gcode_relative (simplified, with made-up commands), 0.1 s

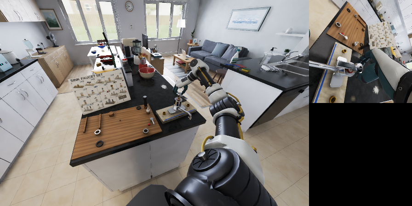R 413 -634 194, 16 -13 -98, 61 80 0, 27, tips 15 25 124, 23 68 125, 7 66 125, -10 43 56, -22 42 51. Base. Head -42 38. Camera 57 -65 624, 58 -52 -63, -67 -74 0

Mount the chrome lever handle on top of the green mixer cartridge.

G91 G1 X-0.5 Y-0.8 Z-2.0 A0.0 B0.0 C-1.5 S11.9
